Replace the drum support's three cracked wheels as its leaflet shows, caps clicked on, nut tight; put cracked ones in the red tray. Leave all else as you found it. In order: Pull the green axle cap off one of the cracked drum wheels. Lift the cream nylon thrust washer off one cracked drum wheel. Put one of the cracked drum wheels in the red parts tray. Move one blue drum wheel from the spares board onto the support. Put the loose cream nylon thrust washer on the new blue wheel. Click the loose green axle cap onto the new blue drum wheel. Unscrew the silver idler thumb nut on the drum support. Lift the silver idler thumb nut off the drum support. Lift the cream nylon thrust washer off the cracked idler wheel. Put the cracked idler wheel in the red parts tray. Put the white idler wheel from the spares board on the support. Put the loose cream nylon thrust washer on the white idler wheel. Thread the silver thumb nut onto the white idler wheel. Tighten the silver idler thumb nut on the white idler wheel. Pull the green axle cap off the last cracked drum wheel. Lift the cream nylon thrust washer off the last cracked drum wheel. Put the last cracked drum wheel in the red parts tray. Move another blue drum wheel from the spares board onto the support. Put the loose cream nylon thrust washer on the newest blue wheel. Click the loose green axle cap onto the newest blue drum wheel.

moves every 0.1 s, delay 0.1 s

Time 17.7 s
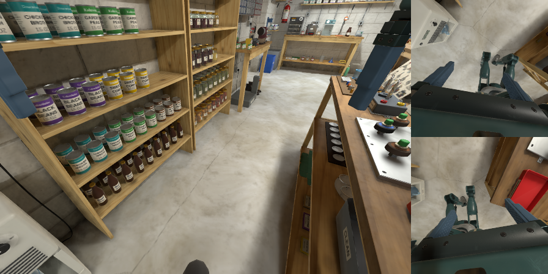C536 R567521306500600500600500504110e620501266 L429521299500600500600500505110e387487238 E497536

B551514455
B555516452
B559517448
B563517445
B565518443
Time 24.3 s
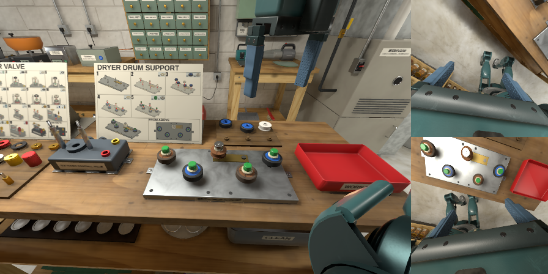C535 R528521328500600500588500548110e592501315 L407521261500600500587500549110e394487190 E471535

hold
hold
hold
hold
hold
R500501500500500500460
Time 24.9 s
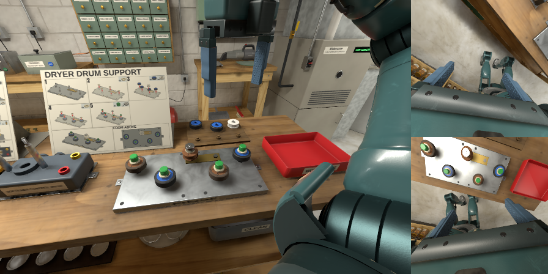C535 R515521330500600500580500559110e581501327 L404521248500600500580500560110e401487176 E463534

R499509501500503500460
R499519503500506500460
R498528505500508500460
R497535505500509500460
R496542506500512500461e507515504
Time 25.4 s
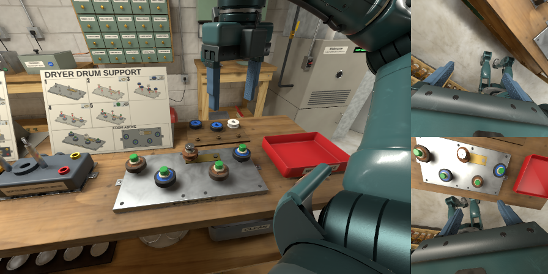C535 R514531332500600500586500551074e582505328 L404521248500600500580500560110e401487176 E463534

R496547507500514500500e507514503
R496548506500513500500
R496546506500513501500
R497541506500512501500
R497535505500510500500
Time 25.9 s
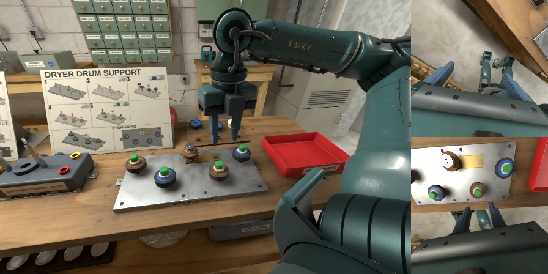C535 R512557335500600500596500528040e585513331 L404521248500600500580500560110e401487176 E463534

R497529504500508500500
R498523503500507500500e501503501
R499517502500505500500
R499511502501503500500
R499506501
